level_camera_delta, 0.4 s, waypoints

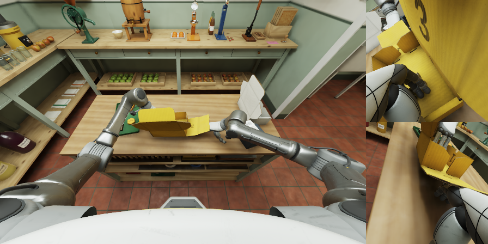R 166 670 387, 2 99 -13, -85 8 52, 104, tips 6 -39 115, 25 142 111, 6 143 112, -12 143 109. L -166 639 457, -14 99 -7, -98 -13 12, 66, tips 12 -10 134, 25 -92 136, 6 -92 135, -12 -92 131. Base. Head 0 52. Camera 1475, 0 79 61, 100 0 0

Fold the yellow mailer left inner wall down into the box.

R500500500t500500499i500500500m500499500r500500500 L509523498500500501504t500500500i500501500m501492501r500500500 B500500500 E500499
